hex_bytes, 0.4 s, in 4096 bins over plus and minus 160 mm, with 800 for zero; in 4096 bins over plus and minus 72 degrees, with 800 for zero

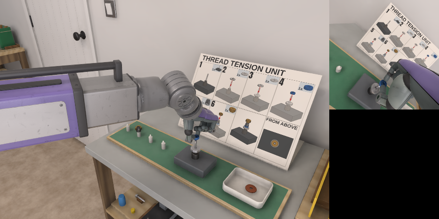R 81 419 589, 0 100 0, 64 0 76, 0, tips 18 33 104, 18 61 105, 7 32 70, -8 29 65, -17 31 57. Base. Camera 531, -1 48 88, 100 3 0

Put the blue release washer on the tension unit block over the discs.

802808885800800800FFF800800800800800800800800800800800800800800800800800800
